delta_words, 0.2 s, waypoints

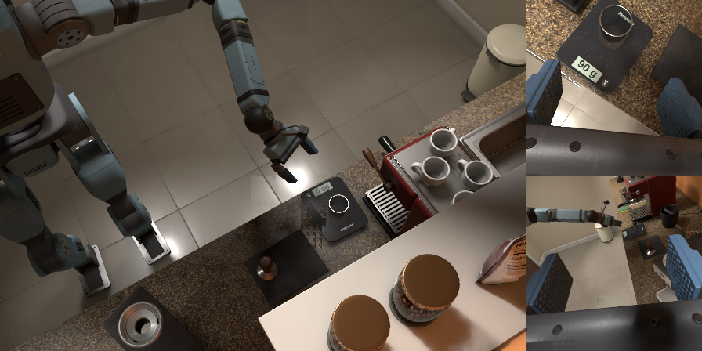R -629 860 262, 90 7 42, 41 15 -90, 94. L 29 1255 690, 62 66 -42, -57 0 -82, 94. Camera 1435, -5 88 46, 100 6 0

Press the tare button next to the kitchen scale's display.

R right 1 L left 2 up 7 tipaway 0
